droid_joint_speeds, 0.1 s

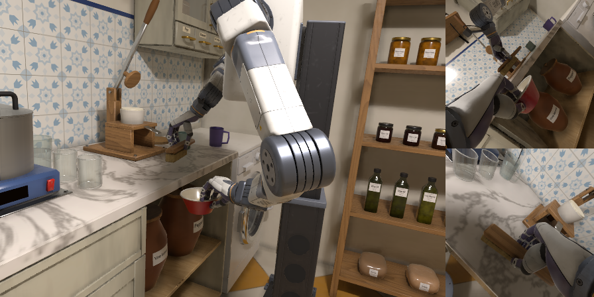R joints 73 56 -123 142 7 -76 102, 345 -176 963, 0 0 -100, 99 10 0, 30, tips 14 23 124, 20 68 125, 4 67 126, -14 66 121, -28 63 109. L joints -33 35 -59 108 -118 -31 103, 156 9 840, 55 -28 -79, -50 64 -58, 0, tips 14 -39 124, 20 -53 125, 2 -51 125, -13 -53 121, -28 -47 108. Torso joints 843. Camera -76 907 1216, 22 -95 -21, -97 -24 7

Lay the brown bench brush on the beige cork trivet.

[0.46, 0.90, -0.11, -0.09, 0.31, 0.79, -0.56, 0.85, 0.000, 0.000, 0.000, 0.000, 0.000, 0.000, 0.000, 0.000, 0.000, 0.000, 0.000, 0.000, 0.000, 0.000, 0.000, -0.38, 0.38, 0.34, 0.63, 0.33, -0.05, -0.25, 1.00, 0.000, 0.000, 0.000, 0.000, 0.000, 0.000, 0.000, 0.000, 0.000, 0.000, 0.000, 0.000, 0.000, 0.000, 0.000, -0.001]
